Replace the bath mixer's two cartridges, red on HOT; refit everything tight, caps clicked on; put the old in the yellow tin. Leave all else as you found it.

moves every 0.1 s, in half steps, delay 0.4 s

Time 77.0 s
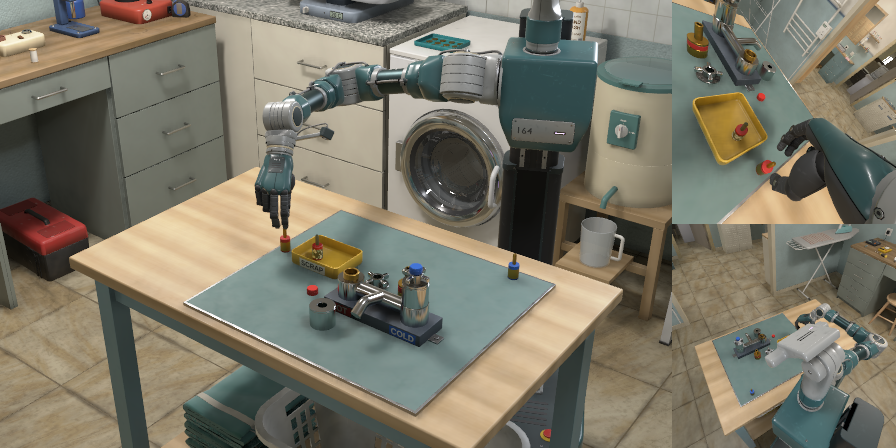C528 R467724690500600500485500401034t515523624i524572625m506571625r490540566l479539560e503682788

R503556499t500502500i500498500m500498500e500508496
R503550499t501503500i500499500m500499500e500508496
R502536501t501507499i500498500m500497499r500500498l500501498e501506498
R502518501t500501500i500501500m501500500r500500501l500501500
Rt500503499i500498500m500498499r500500499
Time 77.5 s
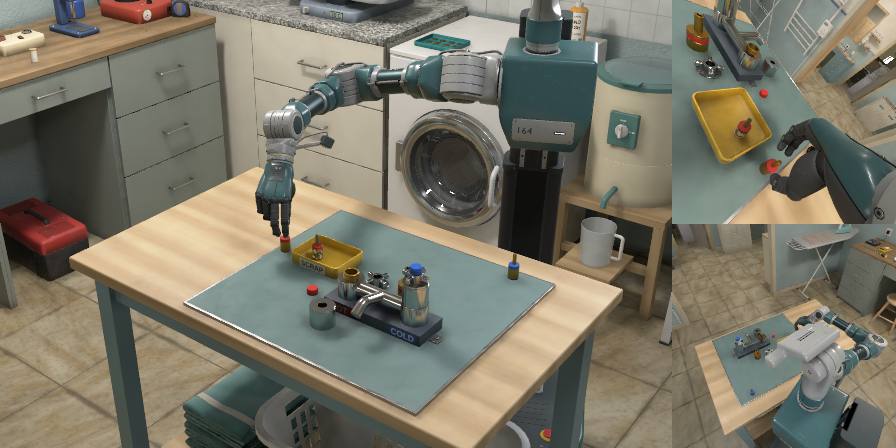C528 R467731689500600500485500401034t515523624i524572625m506571625r490540566l479539560e503682788

Rt500497501i500499501m500500501r500500501l500499501
Rt500501500i500499500m500499500
Rt500506499i499498499m500497499r500500498l500500498
Rt500504500i500495500m500496500r500500501l501500500
Rt500503501i500496501m500496501r500500501l500500501
Rt500502501m500497501
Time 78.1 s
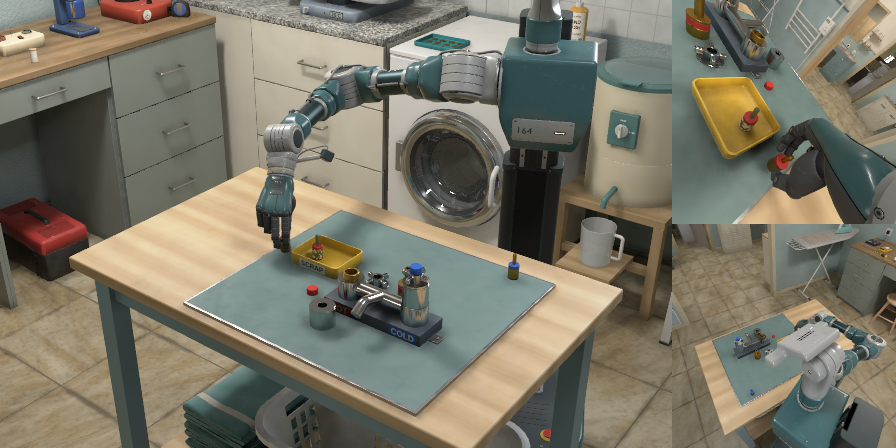C528 R467737689500600500485500401028t515526624i524569626m506569625r490540566l479539559e503683788

Rt500503500i500494500m500495500
Rt499500500i500493500m500494500
Rt500503499i500497499m500499499
Rt501509498i499498499m500499499r500500498l501500498
Rt502515496i499497498m500498498r500500497
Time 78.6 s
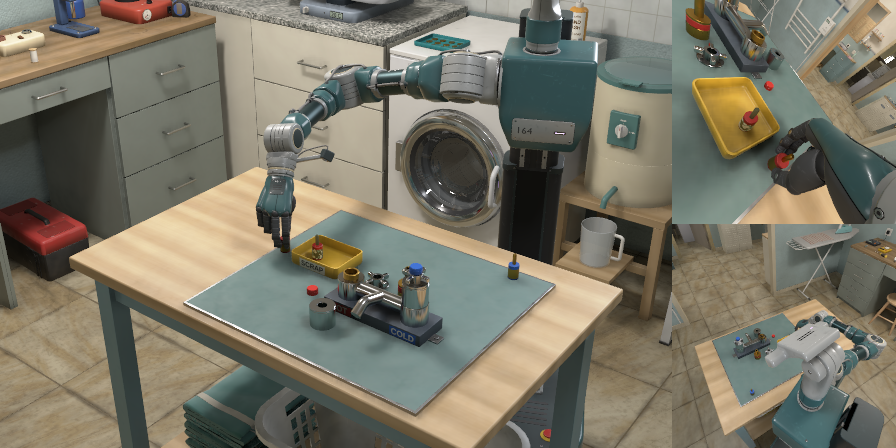C528 R467737689500600500485500401018t515531625i524564626m506564626r490540566l478539560e503683788

Rt501512496l501500497
Rt501511497i499493498m500495498r500500497l501500497
Rr500500497
Rr500500497l500500497
hold
